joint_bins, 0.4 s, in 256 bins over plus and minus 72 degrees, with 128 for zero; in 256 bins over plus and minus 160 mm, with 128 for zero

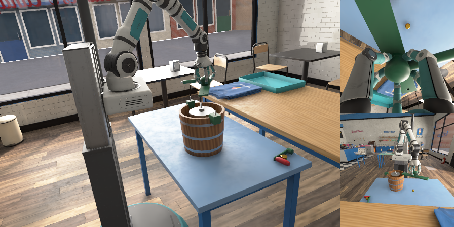R joints -30 29 104 1 40 -52, 548 279 1025, 11 7 -99, 15 98 8, 48, tips 0 -33 145, 31 -10 146, 19 26 145, -18 25 145, -30 -9 145. Torso joints 764. Base. Camera 38 -1109 1412, 18 91 -37, 97 -23 -10

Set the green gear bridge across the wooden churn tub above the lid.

141 110 150 129 130 84 53 128 128 128 128 128 128 128 128 128 128 128 128 128 128 128 128 128 128 128
